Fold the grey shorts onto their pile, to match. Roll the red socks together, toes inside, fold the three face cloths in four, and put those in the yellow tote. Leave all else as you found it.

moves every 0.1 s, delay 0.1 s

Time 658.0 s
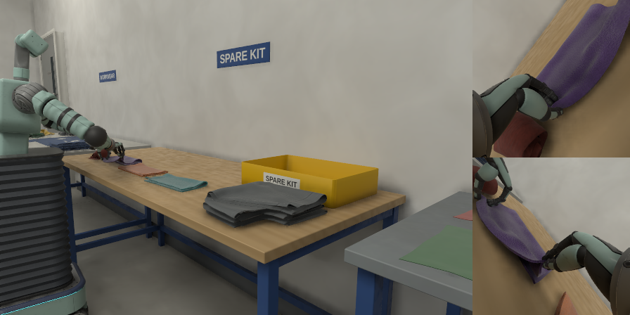C509 R338569718517587547529450582000t511536605i519543606m504536604e349531610 L298578760505600504417506444013t513474605i518448606m504449605e210523777

Lt500495500i500506500m500505500
L500499500t500495500i500507500m500505500
Lt500494500i500507499m500505500
Lt500493499i500508498m500506499
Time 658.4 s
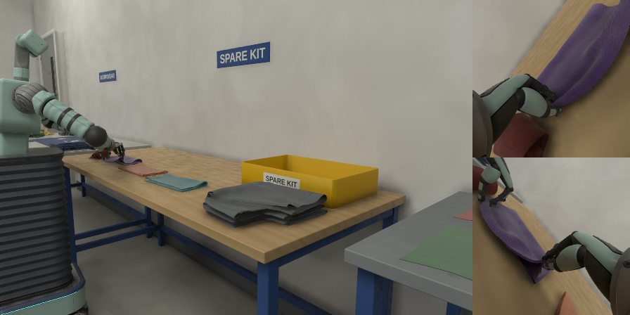C509 R338569718517587547529450582000t511536605i519543606m504536604e349531610 L299578760505600504417506444004t513470605i518453607m504454606e210523777

Lt500493499i500505498m500506499
Lt500496499i500504499m500507499
Lt500491497i499505498m500503498
Lt501482494i498511496m501505497
Lt502474490i498515493m501507495
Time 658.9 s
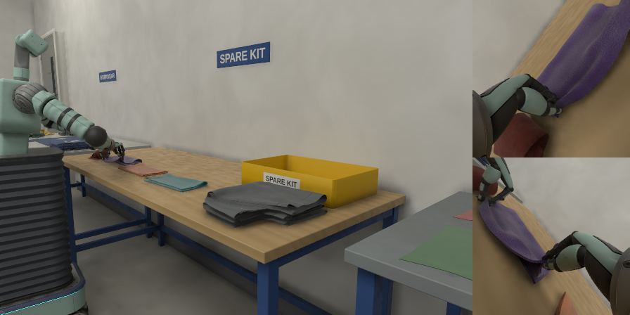C509 R338569718517587547529450582000t511536605i519543606m504536604e349531610 L299578760505600504417506444003t513471606i518455606m503457607e210523777

R499497499500501500500 L499497500501500499500t503473489i498517493m501509495
R498496499500502500500 L500494500502500497500
R498494500499503500500 L500490501503499496500
R498492500499505500500 L501486503503499495500t502473489
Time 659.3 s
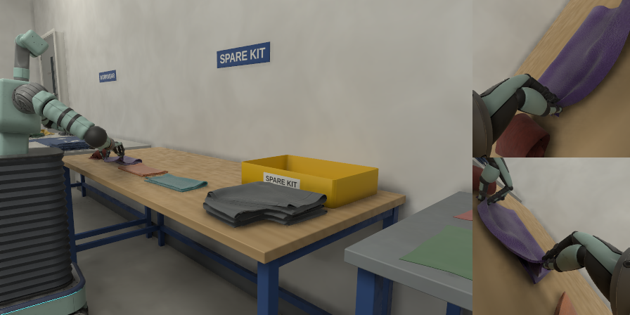C509 R337568718518587546531451581000t511536605i519543606m504536604e349531610 L299577760508600506418510444000t513470606i519457606m504456606e210523777

R499490499499505501500 L502485503504499494500
R499489499498505501500 L503484504504499494500
R500489501498504501500 L504484505503500495500
R502488502497502501500 L506485505503500496500
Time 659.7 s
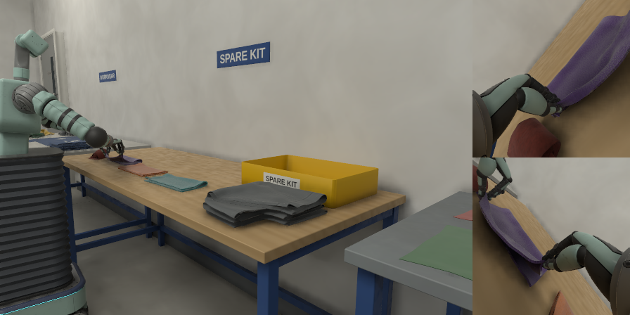C509 R337564719520588543538453580000t511536605i519543606m504536604e348531612 L300570763516598511420519444000t513469606i519457606m505456606e208522777

R506486504496501501500 L508484507
R509485507496500502500 L510483508502500498500e508491505
R511485510495500502500 L512483509502500498500
R513485511495500502500e511477515 L513484510502500498500
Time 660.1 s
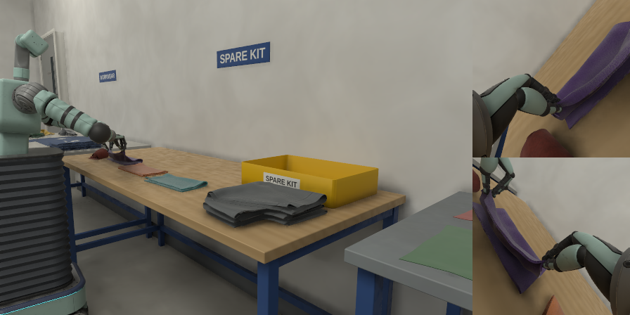C509 R340559721518591537540459582000t511536605i519543606m504536604e351527616 L305564766519597514420524444000t513469606i519457606m505456606e209520779

R514485512496500502500 L513485511501500498500
R514486512496500503500 L513487510501500498500
R514487511495500503500 L513488510500500500500
R514487511494500502500 L514488511498500502500
